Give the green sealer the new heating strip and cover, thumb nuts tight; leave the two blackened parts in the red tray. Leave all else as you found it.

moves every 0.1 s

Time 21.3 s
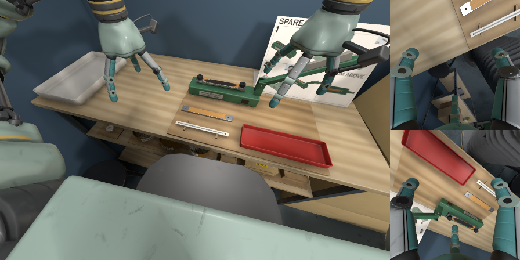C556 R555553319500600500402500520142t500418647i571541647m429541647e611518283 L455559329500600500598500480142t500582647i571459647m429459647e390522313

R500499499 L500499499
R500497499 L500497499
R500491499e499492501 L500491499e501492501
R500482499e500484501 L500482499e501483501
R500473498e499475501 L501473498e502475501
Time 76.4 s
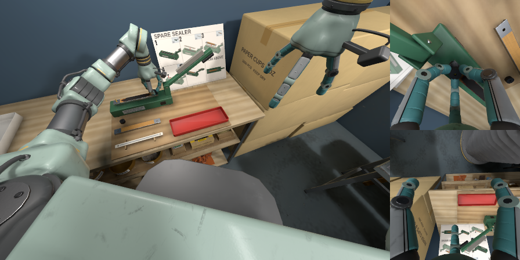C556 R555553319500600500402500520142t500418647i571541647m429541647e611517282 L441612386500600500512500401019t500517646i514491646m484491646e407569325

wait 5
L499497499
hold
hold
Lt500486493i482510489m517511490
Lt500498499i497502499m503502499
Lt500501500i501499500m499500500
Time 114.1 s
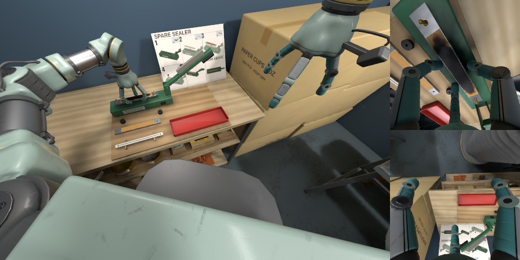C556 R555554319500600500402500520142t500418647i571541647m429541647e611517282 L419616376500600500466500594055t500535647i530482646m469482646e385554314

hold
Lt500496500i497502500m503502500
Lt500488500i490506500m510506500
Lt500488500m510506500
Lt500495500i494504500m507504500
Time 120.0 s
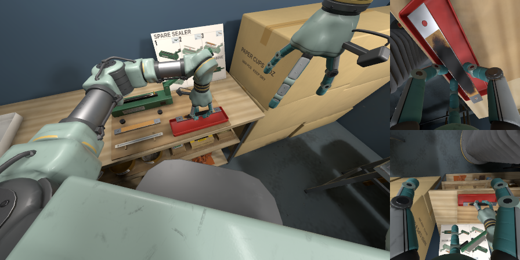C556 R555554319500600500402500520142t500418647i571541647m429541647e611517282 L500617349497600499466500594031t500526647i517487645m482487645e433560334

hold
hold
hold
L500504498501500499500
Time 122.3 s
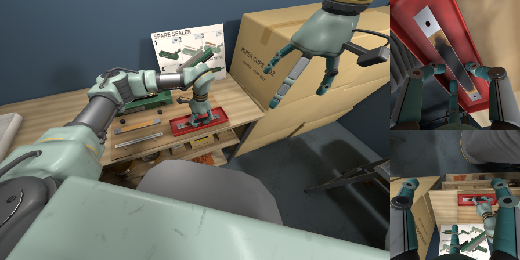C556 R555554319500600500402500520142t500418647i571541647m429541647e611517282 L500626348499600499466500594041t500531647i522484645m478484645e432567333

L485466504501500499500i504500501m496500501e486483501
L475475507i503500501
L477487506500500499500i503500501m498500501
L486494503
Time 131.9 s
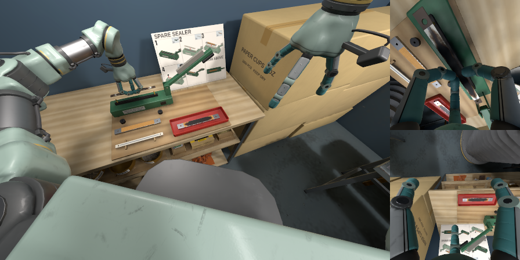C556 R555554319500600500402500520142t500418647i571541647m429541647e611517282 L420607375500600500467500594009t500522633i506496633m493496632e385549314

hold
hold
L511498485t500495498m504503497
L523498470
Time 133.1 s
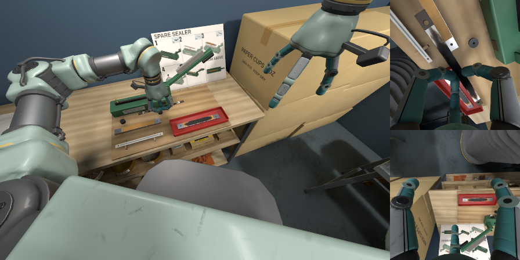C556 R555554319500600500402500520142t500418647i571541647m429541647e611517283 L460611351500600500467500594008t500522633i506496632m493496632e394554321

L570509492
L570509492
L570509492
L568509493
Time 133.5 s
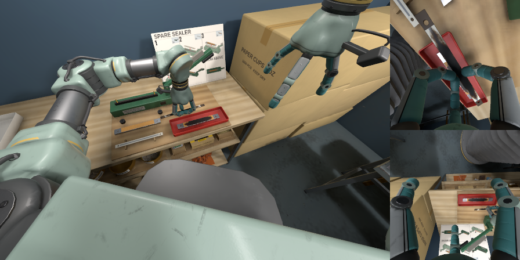C556 R555554319500600500402500520142t500418647i571541647m429541647e611517283 L485614349499600500466500594008t500522633i506496632m493496632e414558330

L559508494
L546506495e545510508
L528503496e529508504
L514500497
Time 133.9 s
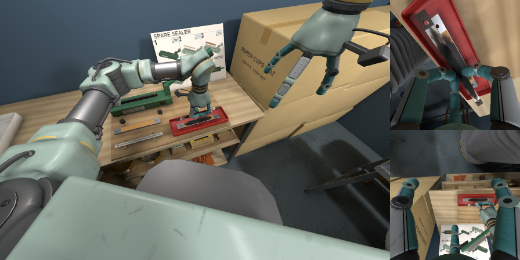C556 R555553319500600500402500520142t500418647i571541647m429541647e610517282 L500617347499600500466500594008t500522633i506496632m493496632e430561334

hold
L501499499
hold
hold
hold
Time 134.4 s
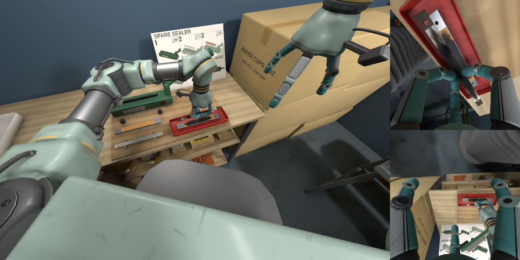C556 R555553319500600500402500520142t500418647i571541647m429541647e611517282 L501617347500600500466500594008t500522633i506496632m493496632e432561334

hold
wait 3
L498499500
hold
hold
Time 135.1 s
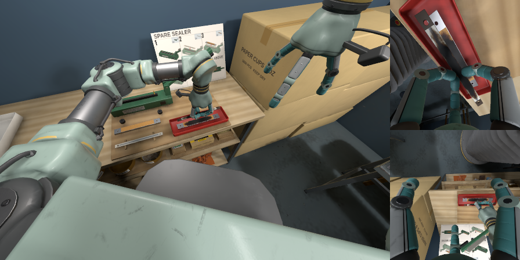C556 R555553319500600500402500520142t500418647i571541647m429541647e611517282 L501617348500600500467500594008t500522633i506496632m493496632e432561334

hold
L500504499500500502500
L501510499499500503500
L501519499499500503500
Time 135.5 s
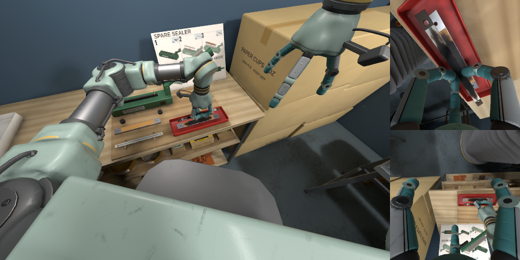C556 R555553319500600500402500520142t500418647i571541647m429541647e611517282 L501619348498600499467500594008t500522633i506496632m493496632e433562334

L500524500
L499526499
L499523499
L499516499
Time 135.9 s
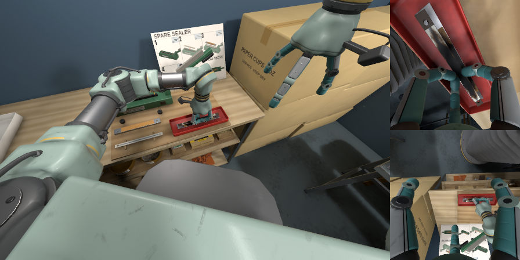C556 R555553319500600500402500520142t500418647i571541647m429541647e611517282 L501628348497600499466500594008t500522633i506496632m493496632e434567333

L500508499
hold
L500500499
hold
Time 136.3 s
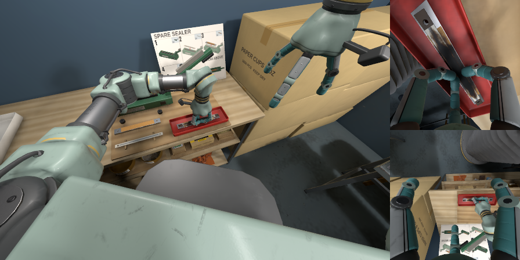C556 R555553319500600500402500520142t500418647i571541647m429541647e611517283 L501629348497600499466500594008t500522633i506496632m493496632e434568333

hold
Lt500496497i497502497m503502497
Lt500498498i504498499m496498499
Lt500501499i512494500m489494500
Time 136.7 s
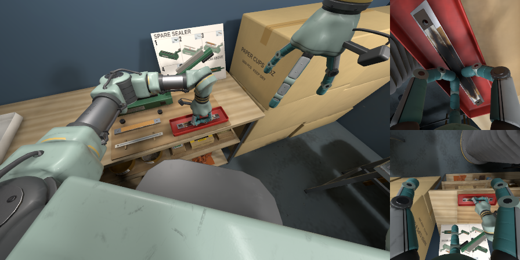C556 R555553319500600500402500520142t500418647i571541647m429541647e611517282 L501630348497600499466500594010t500522633i507495631m492495631e434568333

Li514493501m487493501
Li513493501m489494501
Li506496500m494497501
Li502499500
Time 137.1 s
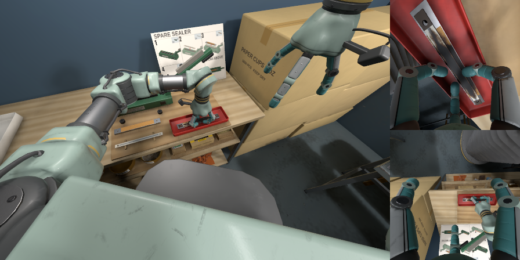C556 R555553319500600500402500520142t500418647i571541647m429541647e611517282 L501630348497600499466500594030t500523632i520488632m480489632e434568333

L499496499
L499484499
L496472498
L478473491
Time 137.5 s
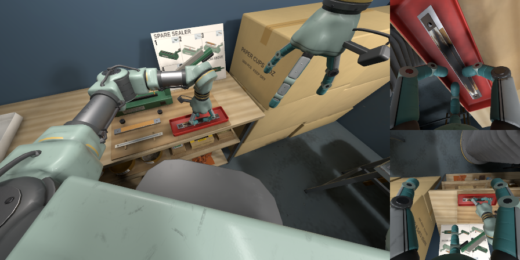C556 R555553319500600500402500520142t500418647i571541647m429541647e611517282 L500624348497600499467500594031t500523632i520488632m479489632e434566333

L456483482
L438492475500500499500
L431495472
L429496471500500499500
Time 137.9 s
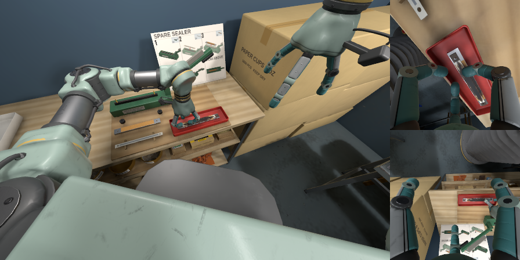C556 R555553319500600500402500520142t500418647i571541647m429541647e611517282 L480621340498600500467500594031t500523632i520488632m479489632e415563330

L429496471500500499500
L429496471
L430495472500500499500
L430495471
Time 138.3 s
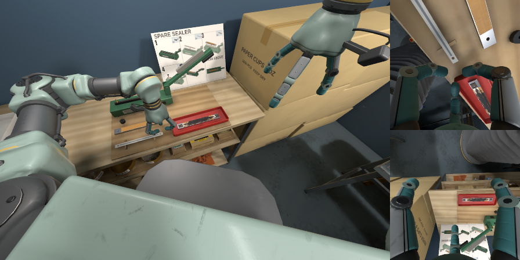C556 R555553319500600500402500520142t500418647i571541647m429541647e611517283 L455620330499600500467500594031t500523632i520488632m479489632e390562317

L431495472
L438496474500500500500
L450496479
L469497486
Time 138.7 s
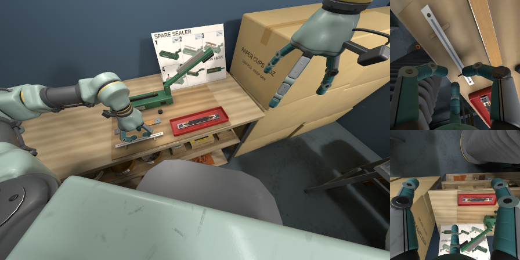C556 R555553319500600500402500520142t500418647i571541647m429541647e611517283 L435619322500600500466500594031t500523632i520488632m479489632e371558298

L487498494500500500500
hold
L501499500
hold
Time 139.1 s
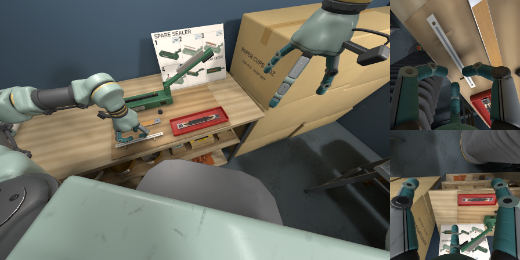C556 R555553319500600500402500520142t500418647i571541647m429541647e611517283 L433619321500600500466500594031t500523632i520488632m479489632e368557294

hold
hold
L501498498
hold
hold
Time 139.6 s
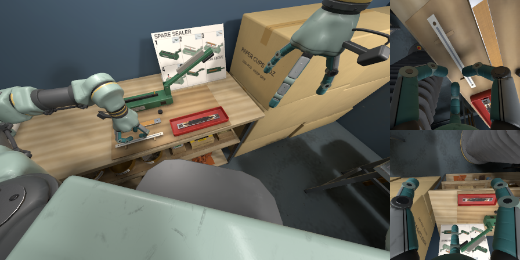C556 R555553319500600500402500520142t500418647i571541647m429541647e611517283 L433619321500600500466500594031t500523632i520488632m479489632e368557294

hold
L501499499
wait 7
L499504499t500504500i503498500m497498500
L497511499
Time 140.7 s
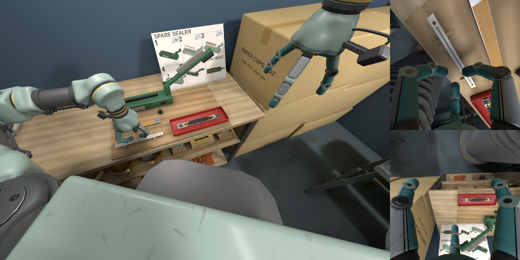C556 R555553319500600500402500520142t500418647i571541647m429541647e611517283 L433619321500600500466500594032t500524632i520488632m479488632e368557294

L497519499
L499523499
L500525498
L500523499
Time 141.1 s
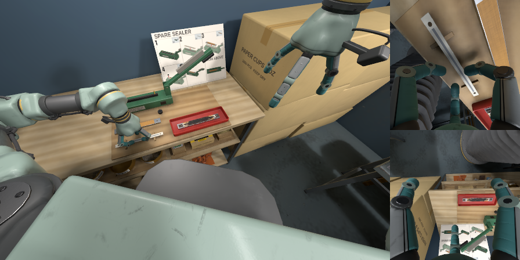C556 R555553319500600500402500520142t500418647i571541647m429541647e611517283 L432627321500600500466500594038t500527632i523487632m477487633e368560293

L501516499
L501509499
hold
hold
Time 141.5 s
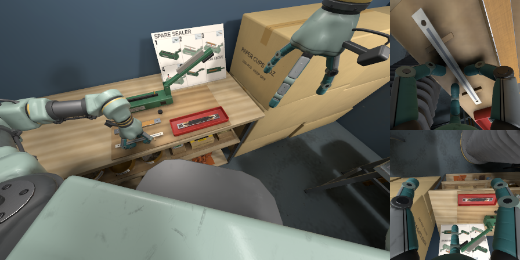C556 R555553319500600500402500520142t500418647i571541647m429541647e611517283 L432632321500600500466500594038t500527632i523487632m477487633e368562293

hold
Lt500494500i497502500m504502500
Li496502500
Lt500494500i496502500m504502500
Li496502500m504502500
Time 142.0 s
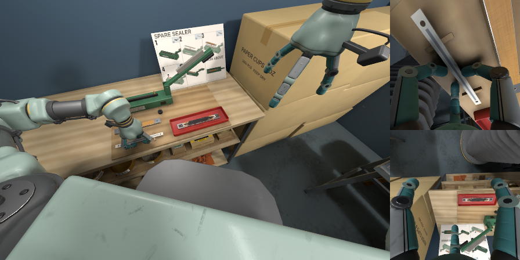C556 R555553319500600500402500520142t500418647i571541647m429541647e611517283 L432632321500600500466500594029t500521632i520488632m480489633e368562293

Lt500498500i496502500m504502500
Lt500498500i496503500m504502500
Lt500497500i496503500m504502500
Lt500501500i496503500m504503500
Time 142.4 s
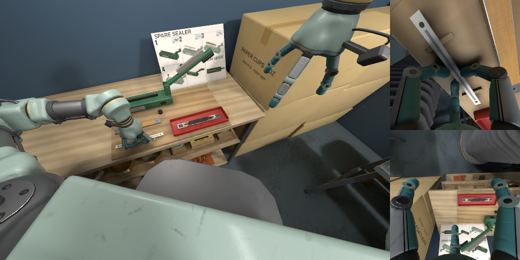C556 R555553319500600500402500520142t500418647i571541647m429541647e611517283 L432632321500600500466500594021t500519633i516491633m484491633e368562293

Li496503500m504503500
Li496503500m504503500
Li496503500m505503500
Li495503500m505503500
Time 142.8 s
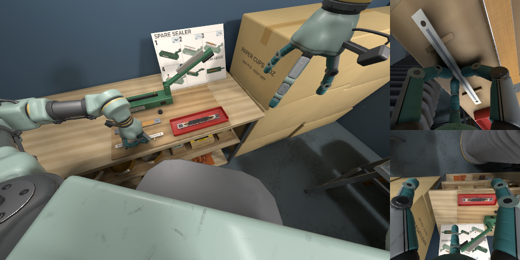C556 R555553319500600500402500520142t500418647i571541647m429541647e611517283 L432632321500600500466500594016t500521633i512493633m488493633e368562293

Lm505503500
Li495503499m505504499
Li495504499m505504499
Li495504499
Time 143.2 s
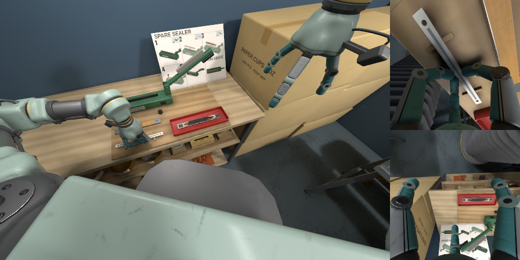C556 R555553319500600500402500520142t500418647i571541647m429541647e611517283 L432632321500600500466500594011t500522633i507495633m493495634e368562294

Lt500496498i498502497m503503497
Lt500494498i497503496m504503496
hold
hold
hold
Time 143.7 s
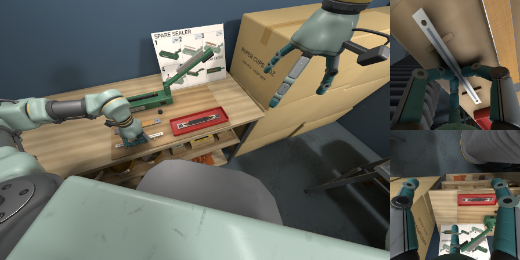C556 R555553319500600500402500520142t500418647i571541647m429541647e611517283 L432632321500600500466500594010t500521633i507494633m494494633e368562293

L500493499
L500484499
L500466500
L499451502
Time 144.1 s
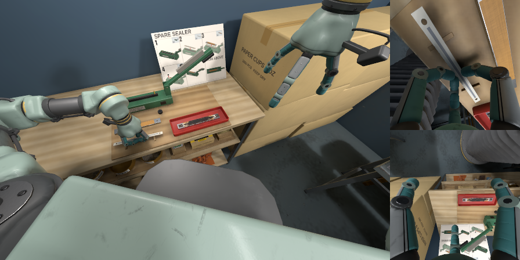C556 R555553319500600500402500520142t500418647i571541647m429541647e611517283 L432627321500600500466500594009t500521634i507495632m494495633e368560293

L494444514
L487447527
L479460543
L474473553
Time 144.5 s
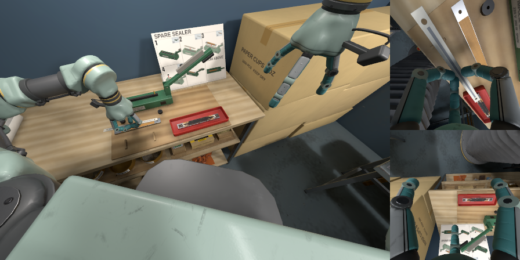C556 R555553319500600500402500520142t500418647i571541647m429541647e611517283 L428609329500600500466500594009t500521634i507495632m494495633e367554294

L472483559
L471487560
L471488561
L471488559
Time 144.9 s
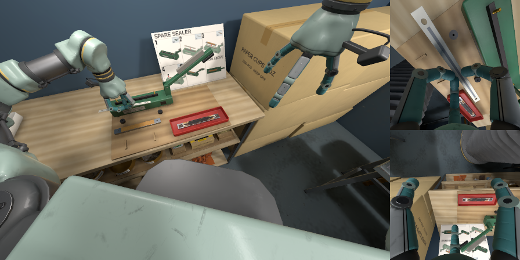C556 R555553319500600500402500520142t500418647i571541647m429541647e611517283 L419605348501600499466501594009t500521634i507495632m494495633e370551298

L475489552
L480491542
L488494526
hold
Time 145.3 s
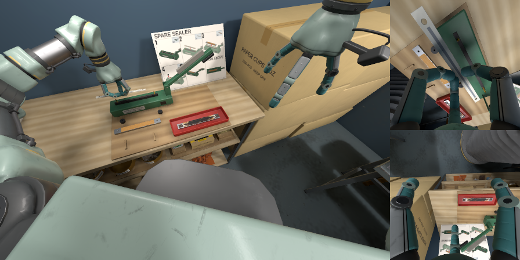C556 R555553319500600500402500520142t500418647i571541647m429541647e611517282 L410602366501600499466501594009t500521634i507495632m494495633e376549305

hold
hold
hold
hold
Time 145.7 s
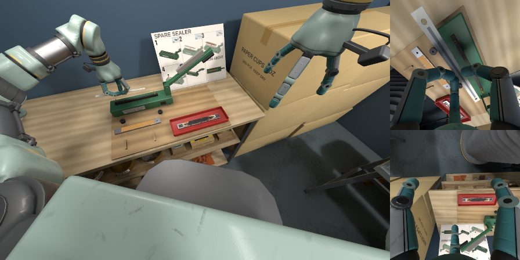C556 R555553319500600500402500520142t500418647i571541647m429541647e611517283 L409601367500600500466500594009t500521634i507495632m494495633e376549305

hold
hold
L501498499
hold
L501498499
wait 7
L509504505504500500500
L517509511507499500500
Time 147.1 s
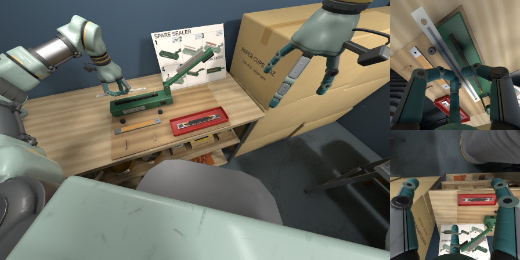C556 R555553319500600500402500520142t500418647i571541647m429541647e611517283 L411602369500600502466498594009t500521634i507495632m494495633e376549305

L525514517510499500500
L526516518511499500500
L522519514509500500500
L514519508507500500500
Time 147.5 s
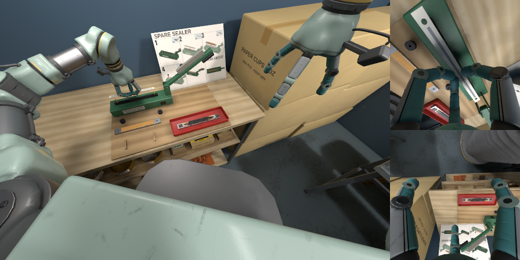C556 R555553319500600500402500520142t500418647i571541647m429541647e611517282 L418609375500599514466487593009t500521634i507495632m494495633e379554308

L507513503
hold
hold
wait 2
L500501499
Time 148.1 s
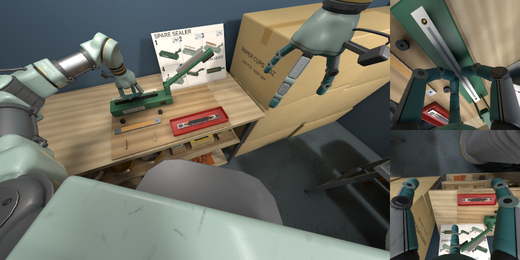C556 R555553319500600500402500520142t500418647i571541647m429541647e611517283 L420612376500599516466485593009t500521634i507495632m494495633e379556308

L500503499
L500504498
L500504498
hold
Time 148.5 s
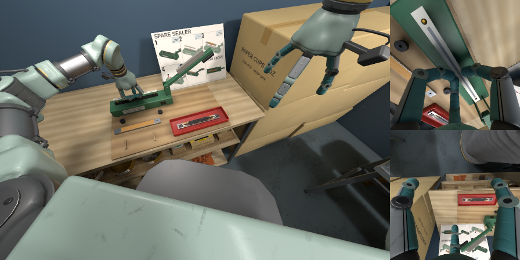C556 R555553319500600500402500520142t500418647i571541647m429541647e611517282 L419613376500599516466485593009t500521634i507495632m494495633e379557308

L501501499
hold
hold
hold
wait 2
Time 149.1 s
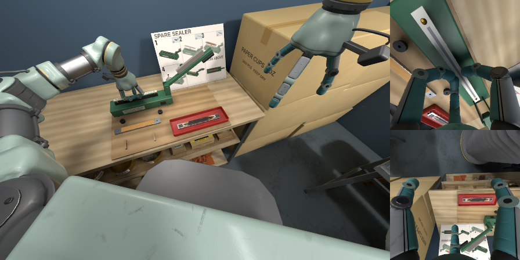C556 R555553319500600500402500520142t500418647i571541647m429541647e611517282 L419614376500599516466485593009t500521634i507495632m494495633e379557308

L501502498
L501505498
L501508499
L500507499
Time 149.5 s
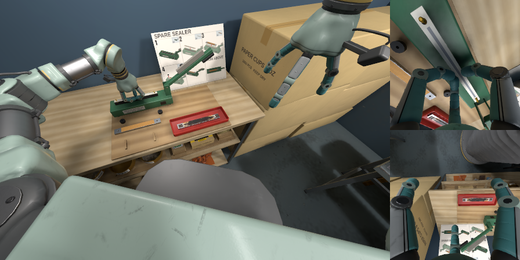C556 R555553319500600500402500520142t500418647i571541647m429541647e611517283 L419616376500599516466485593009t500521634i507495632m494495633e379558308

L500505499
hold
hold
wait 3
Lt500499498i503499499m497500499
